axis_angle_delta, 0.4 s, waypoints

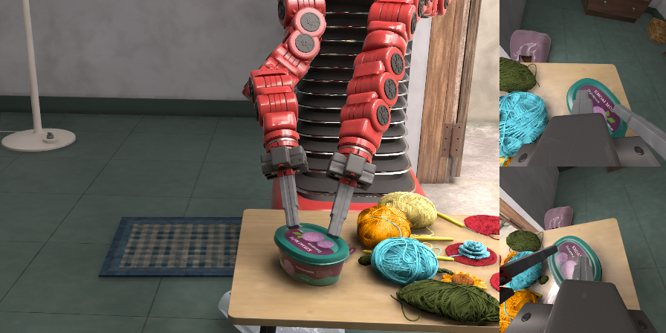R 768 -178 90, 69 15 -71, -9 -95 -29, 0. L 803 -106 90, 66 -26 -71, -8 -96 28, 0. Camera 1867 -202 585, -94 -5 -34, -5 100 1

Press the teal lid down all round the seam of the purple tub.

right position: -2.2 -0.3 -0.3; rotation: 0.69 -0.11 0.71 0.3; gripper: 0.0
left position: 1.7 -0.3 -0.3; rotation: -0.87 0.15 -0.47 1.1
